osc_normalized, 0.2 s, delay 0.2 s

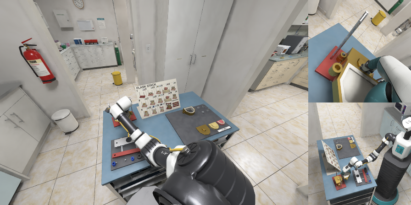R 585 -356 979, -1 0 -100, 92 -40 -1, 84, tips 16 -2 125, 24 98 126, 6 97 125, -10 43 56, -22 41 51. Base. Head -51 38. Camera 49 -71 1558, 50 -61 -62, -77 -63 0

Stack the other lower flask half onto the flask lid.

[0.166, -0.076, -0.015, 0.000, 0.000, 0.000, -0.45, 0.000, 0.000, 0.000, 0.000, 0.000, 0.000, 0.000, 0.000, 0.000, 0.000, 0.000, 0.000, 0.000, 0.000, 0.000, 0.000, 0.000, 0.000, 0.000, 0.000]
